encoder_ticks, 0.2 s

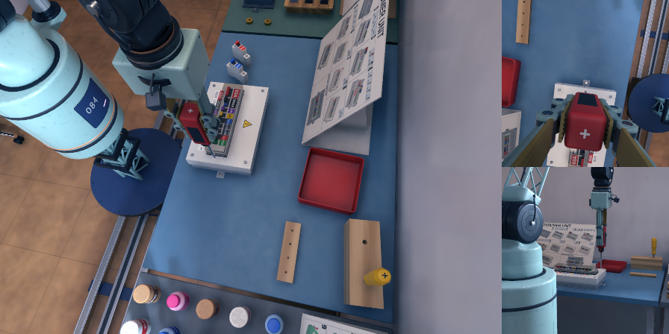R joints 15 24 126 1 29 -106, 601 -150 241, 2 1 -100, -100 0 -2, 41. Torso joints 163. Camera 838 -454 794, -17 38 -91, 97 20 -10
2220,2326,3476,2063,2377,841,41,163

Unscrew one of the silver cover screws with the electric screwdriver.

2224,2299,3533,2053,2359,846,33,163
